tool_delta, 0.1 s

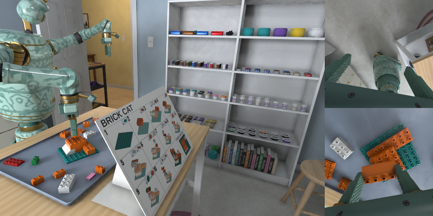R -356 372 750, 0 100 0, 38 0 -93, 62. L -416 139 1585, -1 100 0, 42 0 -91, 110. Base. Camera 462, 1 34 94, 100 -2 0

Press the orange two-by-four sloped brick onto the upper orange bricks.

R506506501499500481490 L500500500 B500500500
